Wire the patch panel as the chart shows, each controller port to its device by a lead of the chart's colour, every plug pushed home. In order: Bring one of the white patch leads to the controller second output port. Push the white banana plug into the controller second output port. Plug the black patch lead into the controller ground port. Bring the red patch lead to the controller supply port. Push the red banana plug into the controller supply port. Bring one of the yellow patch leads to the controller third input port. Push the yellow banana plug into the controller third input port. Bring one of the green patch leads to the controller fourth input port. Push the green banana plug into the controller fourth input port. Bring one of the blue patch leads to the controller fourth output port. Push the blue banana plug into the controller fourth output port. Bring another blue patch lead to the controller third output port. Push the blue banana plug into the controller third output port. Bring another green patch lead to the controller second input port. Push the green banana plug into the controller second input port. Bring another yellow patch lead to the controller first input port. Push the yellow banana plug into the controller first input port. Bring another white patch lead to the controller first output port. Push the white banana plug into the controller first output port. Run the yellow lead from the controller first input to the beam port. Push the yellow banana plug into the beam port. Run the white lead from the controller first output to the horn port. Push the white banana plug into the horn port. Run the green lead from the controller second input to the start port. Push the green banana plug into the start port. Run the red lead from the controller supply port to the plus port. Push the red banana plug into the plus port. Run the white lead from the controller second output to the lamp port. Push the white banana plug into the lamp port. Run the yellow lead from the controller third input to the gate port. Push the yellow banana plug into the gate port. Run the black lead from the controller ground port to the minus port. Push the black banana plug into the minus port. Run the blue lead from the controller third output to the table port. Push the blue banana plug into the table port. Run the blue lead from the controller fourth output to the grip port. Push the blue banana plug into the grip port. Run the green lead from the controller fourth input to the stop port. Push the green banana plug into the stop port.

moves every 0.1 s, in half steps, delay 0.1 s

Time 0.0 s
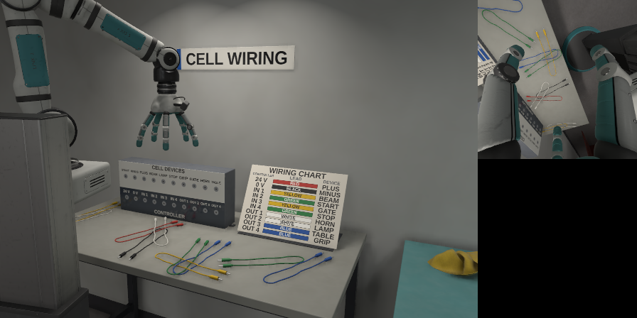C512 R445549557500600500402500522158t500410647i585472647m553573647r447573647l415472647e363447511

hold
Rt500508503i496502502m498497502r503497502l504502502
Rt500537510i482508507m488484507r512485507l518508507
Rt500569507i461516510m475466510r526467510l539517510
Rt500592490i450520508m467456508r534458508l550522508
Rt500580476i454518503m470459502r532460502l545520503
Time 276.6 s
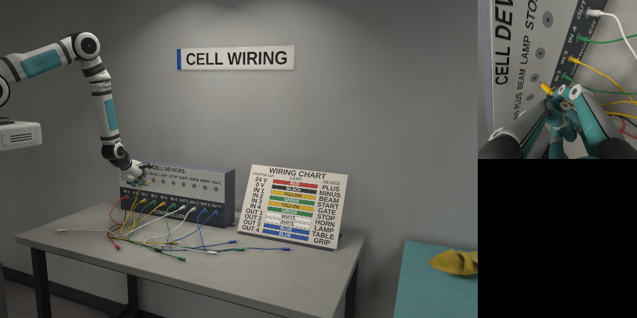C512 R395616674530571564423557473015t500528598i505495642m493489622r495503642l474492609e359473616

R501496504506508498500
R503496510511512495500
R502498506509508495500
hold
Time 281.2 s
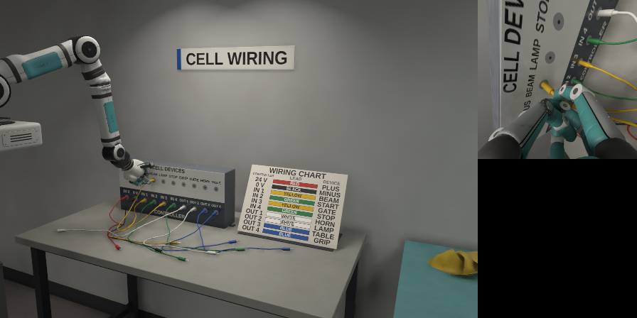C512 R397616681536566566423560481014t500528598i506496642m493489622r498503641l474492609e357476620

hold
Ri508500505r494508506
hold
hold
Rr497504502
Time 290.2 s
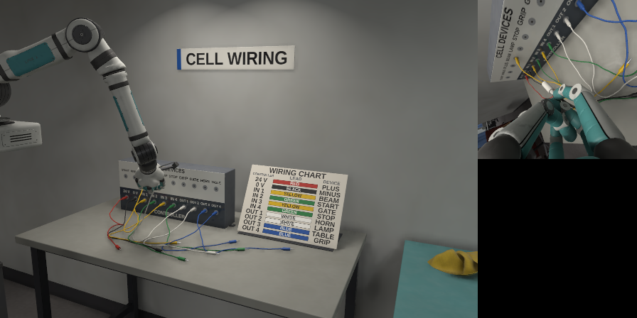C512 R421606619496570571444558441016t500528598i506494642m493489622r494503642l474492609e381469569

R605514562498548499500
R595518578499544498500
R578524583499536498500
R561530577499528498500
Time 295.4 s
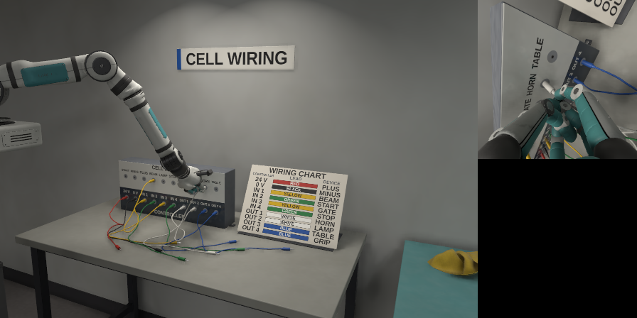C512 R459616652533565569424561479015t500528598i506496642m493489622r496504641l474492609e384491589

hold
Ri490507492
Rr508493493
hold
Ri508500504r496508505
hold
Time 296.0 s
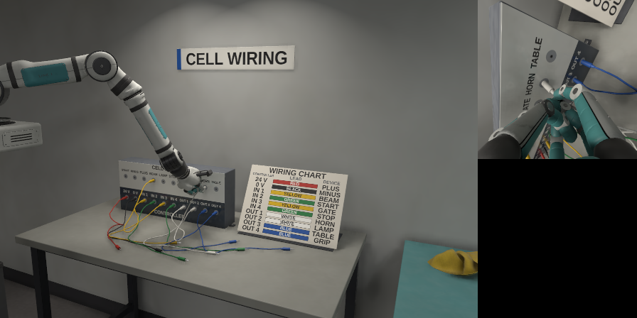C512 R459616651533565569424561479015t500529598i506495642m493489622r496503641l474492609e384491588

Rr496508505
hold
Ri501500501
hold
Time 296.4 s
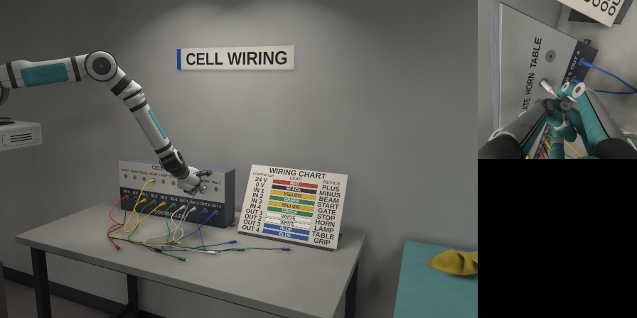C512 R459616651533565569424561479021t500528598i513495646m493489622r492511646l474492609e384491588

hold
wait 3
R493478490
R486460475500504500500
R478452448500518500500
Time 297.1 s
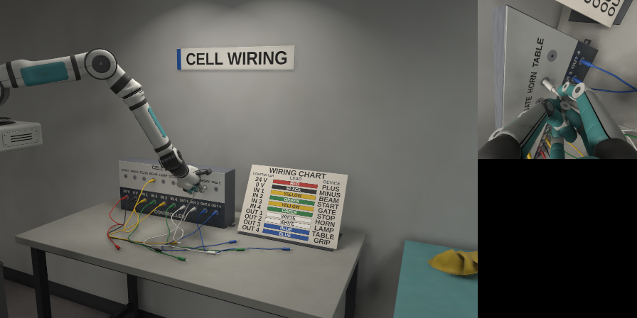C512 R458613650533565569424561479021t500528598i513495646m493489622r492511647l474492609e384489588

R469458426498532501500
R464470417498542501500
R464484417498548501500
R467492418499552502500
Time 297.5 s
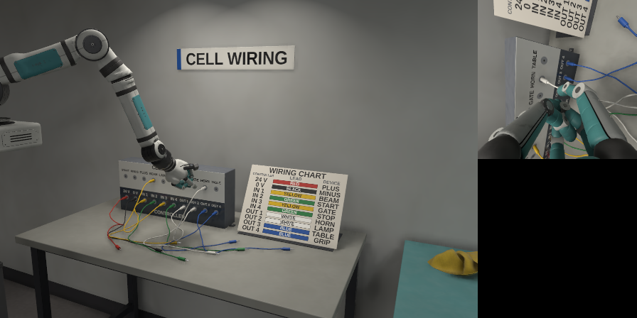C512 R452606634549565558421561499021t500528598i513495646m493489622r492511647l474492609e380474584

R469496420499556502500
R469500420497558503500
R469508420497560503500
R470520421498562501500
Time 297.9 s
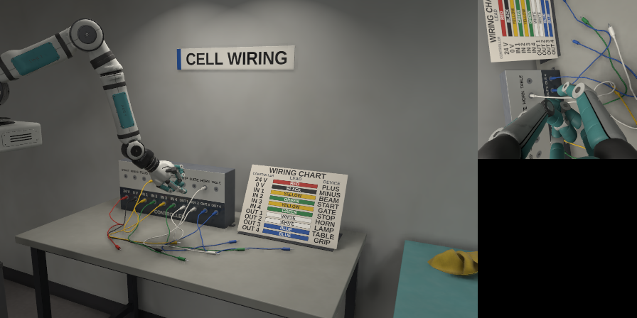C512 R446606615566567532425559530021t500528598i513495646m493489622r492511647l474492609e376467584

R471536427498562501500
R476554436497562503500
R479570446499564502500
R483582453499564502500
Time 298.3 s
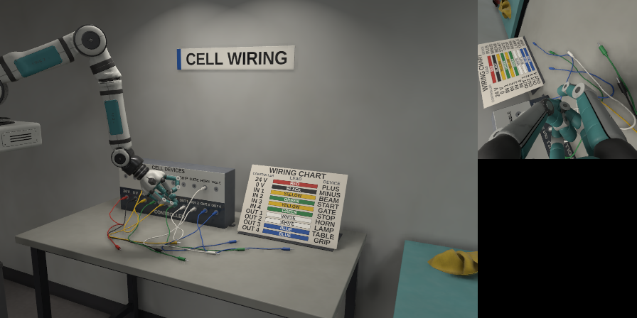C512 R441615600573569500445558560021t500528599i513495646m493489621r492511647l474492609e376471590

R485594459499562502500
R487600464501556502500
R489596470501544502500
R491582478501528502500
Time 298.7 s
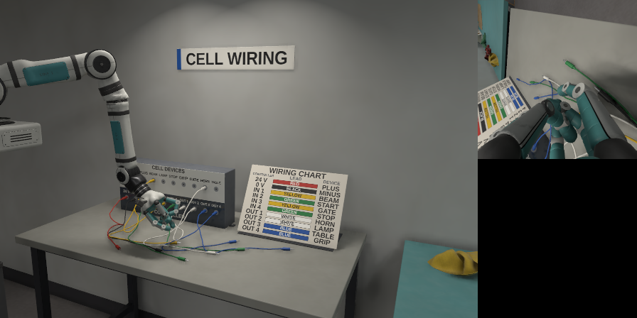C512 R438635590565570470474557578021t500529598i513495646m493489622r492511647l474492609e379489599

R495564489500512500500
R497542497
R498518499500500500500
hold
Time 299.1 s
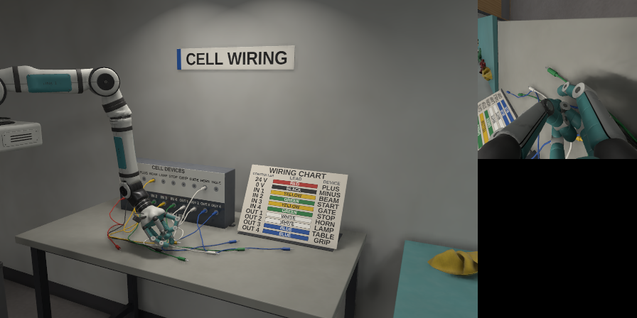C512 R437648588561570464481557580021t500528598i513495646m493489622r492511647l474492609e381504601

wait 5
R500498500
hold
hold
hold
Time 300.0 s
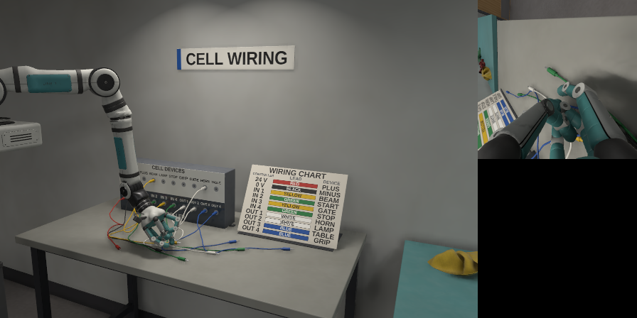C512 R438648588561570464480557580021t500528598i513495646m493489622r492511647l474492609e381504601

R503504491
R511512482
R517520474
R521524473
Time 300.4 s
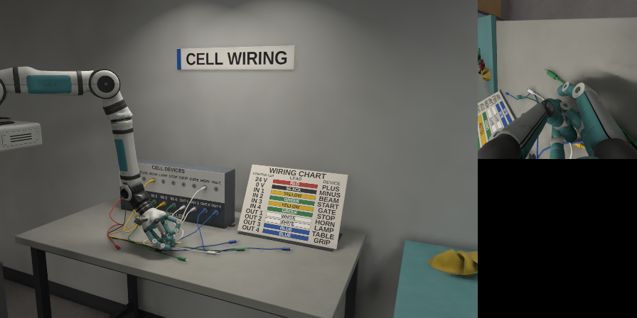C512 R439650586561570464480557580021t500528597i513495646m493489622r492511647l474492609e382505599

R522530475500498500500
R516532478
R508522485
R503512495
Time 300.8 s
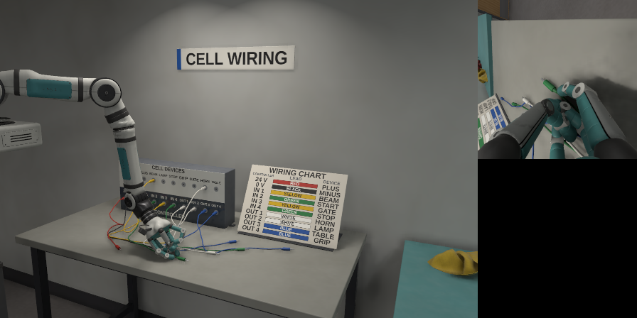C512 R444657581561571464480558579020t500528598i512495646m493489622r491510646l474492609e384512594

Ri502502501r500503501
Ri505504503r501507503
Ri509506504r502511504
Ri510508504r503514504
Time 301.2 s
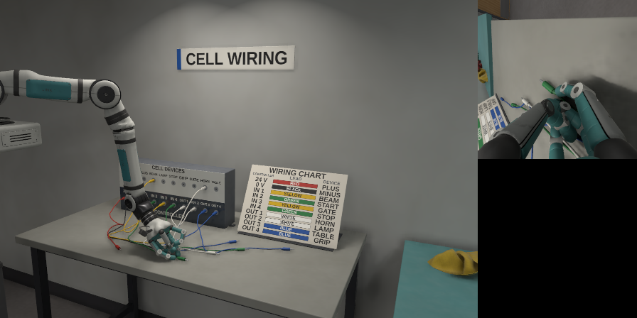C512 R444657581562570464480558579019t500528598i510494646m493489622r491508645l474492609e384514594

Ri513507504r502515505
Ri515506504r501517505
hold
hold
Ri492502498r505492496
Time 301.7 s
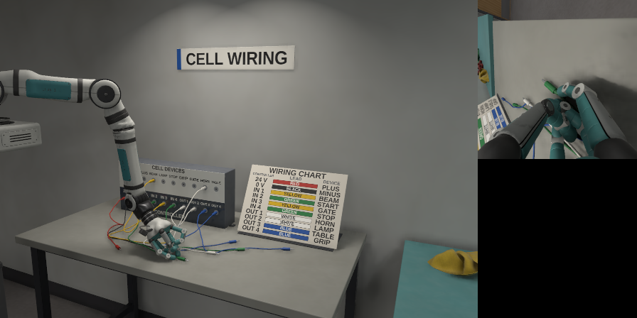C512 R445656580562570464480558579020t500528598i513496646m493489622r493510646l474492609e384514594

Ri487504492r507489492
hold
Ri494503495r504495496
Ri492504494r506494495
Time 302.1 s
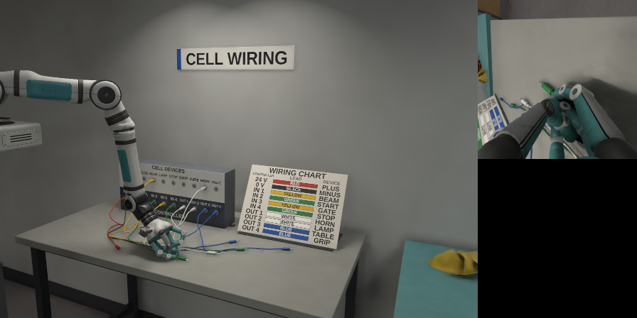C512 R444658580561571465480557579016t500528597i506495643m493489622r495504642l474492609e385514594

Ri491505494r506494495
Ri490504493
hold
Ri490504493
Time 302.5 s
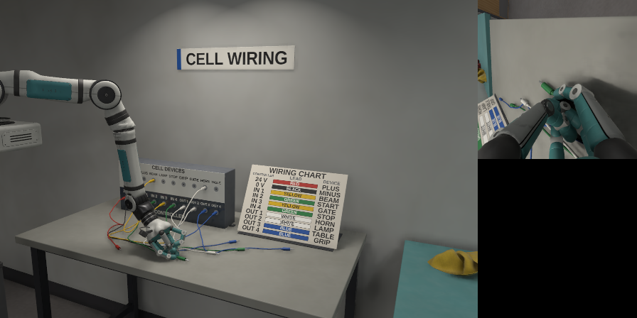C512 R444658580561571465480557579016t500528598i506495643m493489622r495503642l474492609e385514593

hold
hold
hold
hold
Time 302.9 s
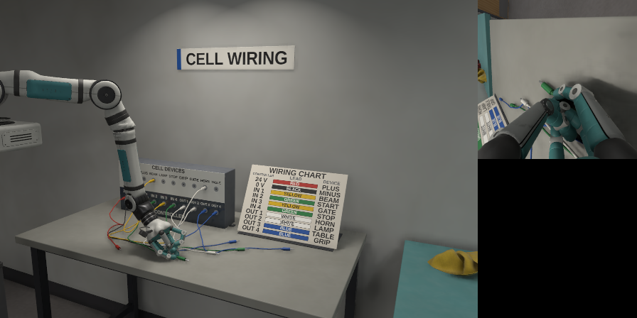C512 R444658580561571465480557579016t500528598i506494643m493489621r495503642l474492609e385514593

hold
R498480499
R494458502
R487436512500494500500
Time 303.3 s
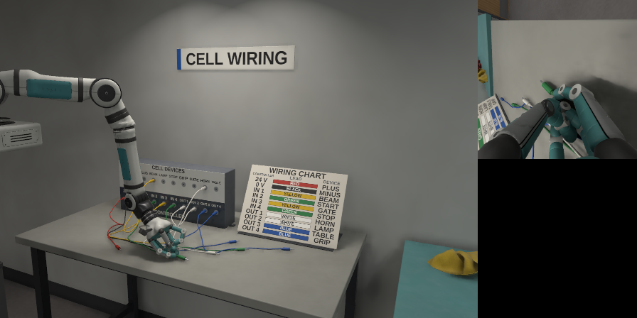C512 R444655580561571465480557579016t500528598i506494643m493489622r495503642l474492609e385513594

R476418524500486500500i490505493
R463406536500480500500
R451400546500474500500
R447400554500470500500
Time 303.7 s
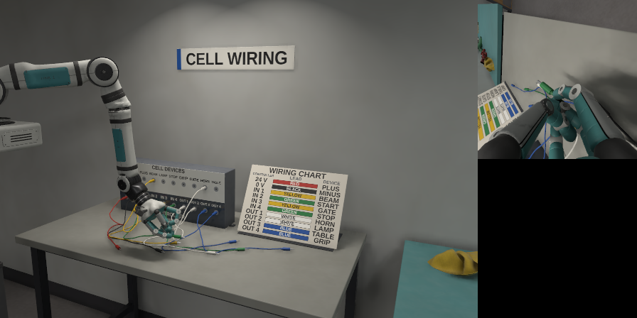C512 R438637587565571472470557577016t500528599i505494643m493489621r494503642l474492609e382495596

R444402555500468500500
R436412557500466500500
R426422560500464500500
R416434561500462500500
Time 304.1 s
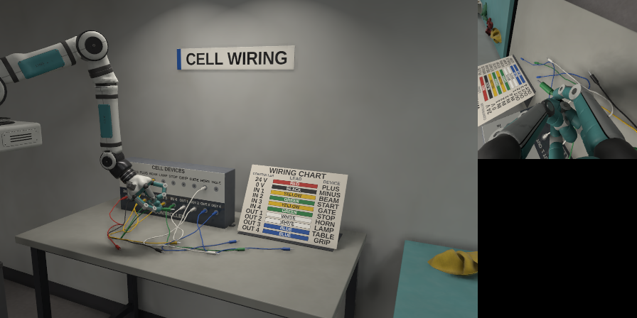C512 R423615602570571492450557565016t500529598i505494643m493489622r494503642l474492609e369470601

R410446563500460500500
R404462563500458500500
R398472563502458499500
R395484561502456499500
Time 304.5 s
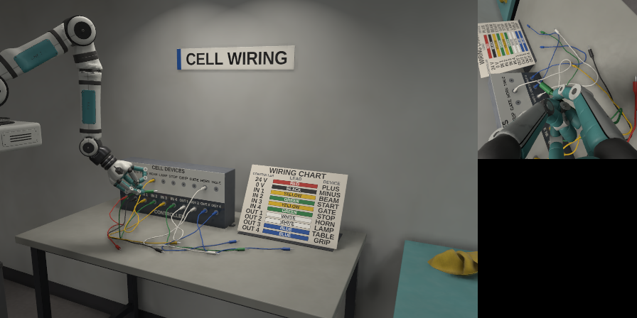C512 R405607615570571510435557549016t500528598i505494643m493489622r494503642l474492609e360461605

R393492562500456500500
R393496562500456500500
R396500563502458501500
R399502566502458501500
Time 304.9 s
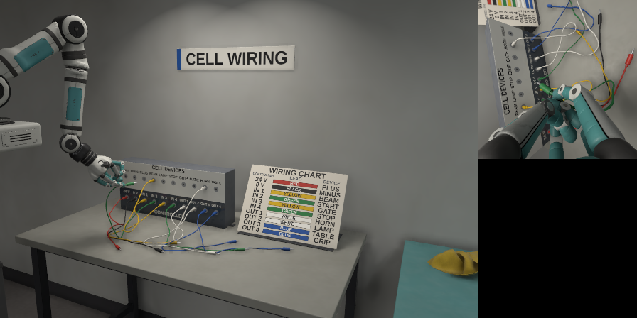C512 R379605631562571534422557524016t500528598i505494643m493489622r494503642l474492609e346459617

R403502574500458500500
R413504583500460500500
R424506594501462502500
R444510603501462502500
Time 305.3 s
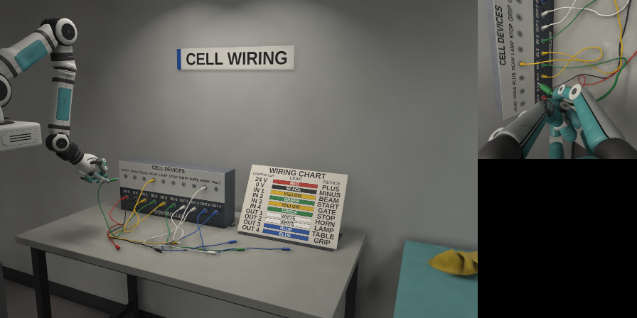C512 R362605647551571549418558502016t500528598i505494643m493489622r494503642l474492609e335460624

R463512612502464501500
R483516616501468502500
R498518618500472500500
R510522608500476500500
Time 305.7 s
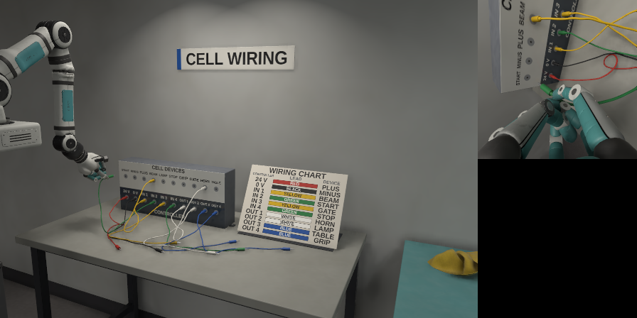C512 R354609672537571560420557482015t500528598i505495642m493489622r494502642l474492609e329462629

R516528593501482502500
R519528569502490501500
R520524544
R512512519
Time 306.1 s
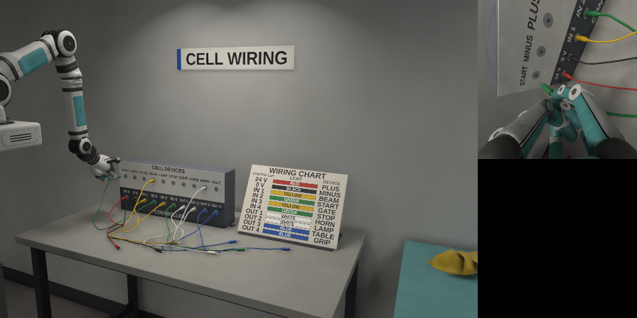C512 R356615691530571564422557473015t500528598i505495642m493489622r494502642l474492609e331469632

R505502503
R501498498500500500500
hold
hold
